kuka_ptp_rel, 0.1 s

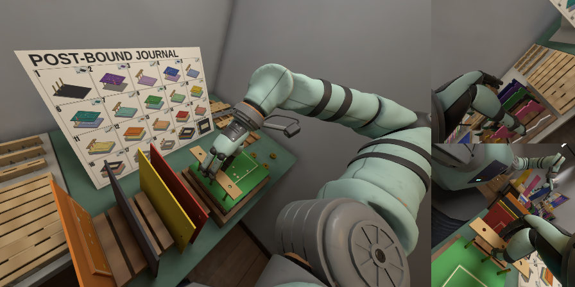R joints 123 123 -94 139 -56 77 103, 319 -242 142, -7 11 -99, 1 99 11, 23, tips 13 22 104, 18 58 106, 3 58 105. L joints 91 105 -31 134 131 -105 92, 430 270 233, 0 0 -100, -100 0 0, 81, tips 13 10 103, 18 -89 104, 3 -90 105. Torso joints 111. Base. Head -44 32. Camera 222 -63 412, 41 -59 -69, -66 -72 22

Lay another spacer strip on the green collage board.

R: PTP_REL {A1 -0.38, A2 0.08, A3 -0.41, A4 -0.20, A5 0.07, A6 0.12, A7 -0.94}
R: GRIP(7.9)
